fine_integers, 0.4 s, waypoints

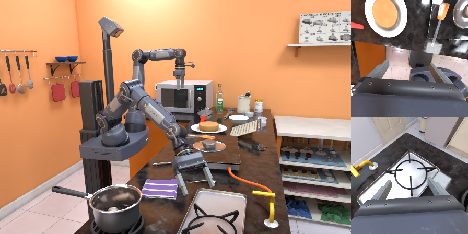R 628 -652 979, 47 -53 -71, -75 -66 -1, 98. L 362 259 1209, 0 0 -100, 0 -100 0, 110. Base. Camera 747 -1455 1430, -23 94 -24, 97 24 -1
62761,-65218,97923,24095,-10902,10048,9825,36239,25858,120852,-31413,-1,30,11000,0,0,0

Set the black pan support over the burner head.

63208,-65677,93645,24013,-11050,9944,5825,36232,25867,120852,-31420,-1,15,11000,0,0,0
